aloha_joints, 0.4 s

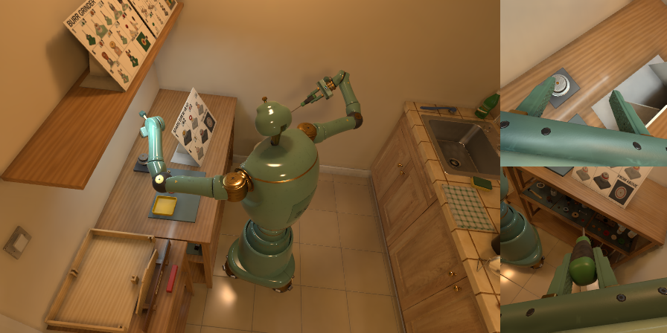R joints 104 114 -78 84 -86 125 -149, 282 -568 1108, 39 67 -63, 91 -21 35, 29. L joints 88 44 -62 83 -142 86 -1, 692 279 1053, 62 -12 -77, -19 -98 0, 80. Torso joints 287. Camera -436 762 2195, 41 -49 -77, -70 -71 7
[1.528, 0.761, -1.076, 1.441, -2.486, 1.502, -0.016, 0.72, 1.820, 1.992, -1.361, 1.462, -1.503, 2.188, -2.597, 0.26, 0.287]

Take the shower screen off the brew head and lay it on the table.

[1.471, 0.769, -1.055, 1.424, -2.481, 1.417, -0.019, 0.72, 1.821, 1.993, -1.361, 1.463, -1.502, 2.188, -2.596, 0.00, 0.287]
